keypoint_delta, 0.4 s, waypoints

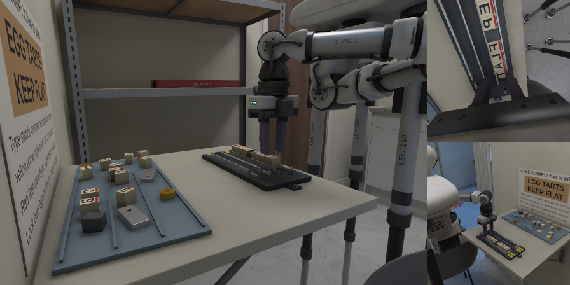R 136 131 582, 0 100 0, 88 0 47, 35. Base. Camera 194, 0 20 98, 100 2 0

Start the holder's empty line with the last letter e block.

R381495424507500489490500513 B500500500
